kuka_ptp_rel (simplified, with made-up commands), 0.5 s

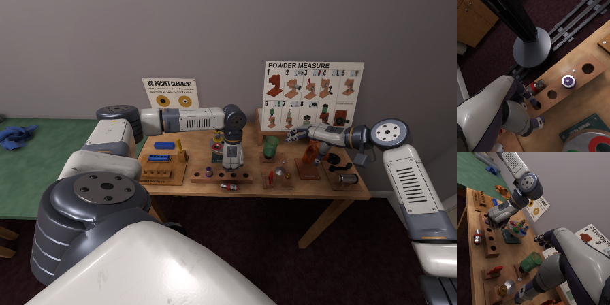R joints 58 1 -46 68 82 -69 -47, 577 149 1056, -1 34 -94, -1 94 34, 96, tips 15 -12 123, 21 106 124, 4 106 125, -13 107 122, -28 104 102. L joints 53 64 -66 100 85 -86 -110, 462 366 915, 34 24 -91, 71 56 42, 13, tips 16 -27 125, 15 -66 125, 7 -44 71, -10 -41 65, -22 -40 57. Torso joints 773. Base. Head 42 47. Camera 109 54 1485, 51 46 -73, 67 -74 0

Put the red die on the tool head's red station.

R: PTP_REL {A1 -0.02, A2 0.02, A3 -0.03, A4 0.13, A5 -0.05, A6 0.01, A7 0.10}
L: PTP_REL {A1 -1.46, A2 1.07, A3 -0.51, A4 3.00, A5 -1.59, A6 1.64, A7 1.27}
L: GRIP(13.3)
L: SET_middle({middle_x -0.1, middle_y 0.2, middle_z 2.7})
L: SET_little({little_x -0.2, little_y 0.1, little_z 1.3})
